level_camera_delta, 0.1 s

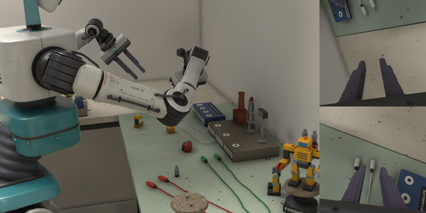R 49 478 1495, -26 77 58, 91 -1 41, 31. L -109 394 1641, 61 77 17, -78 63 -5, 31. Base. Camera 1348, -2 31 95, 100 5 0

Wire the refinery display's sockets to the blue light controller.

R497513509500500500492 L500500500 B500500500
